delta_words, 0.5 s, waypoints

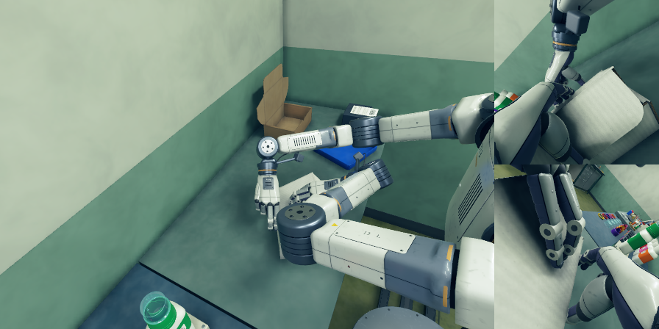R 18 720 589, -5 99 -14, -3 -14 -99, 83, tips 14 -1 125, 22 98 125, 6 97 125, -10 41 60, -21 40 55. L 143 687 596, -29 95 7, 95 30 -13, 96, tips 14 25 115, 21 -113 121, 4 -113 122, -12 -113 118, -28 -108 100. Base. Camera 1564, -6 64 76, 100 9 0

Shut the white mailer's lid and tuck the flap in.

R right 1 down 2 away 1 tipaway 0 open 4t501497499i501500500m500502500r500500502l500499502 L left 5 up 12 away 1 tipaway 1 tipleft 8t501487505i500504501m500502500r500505503l500503502 B500500500
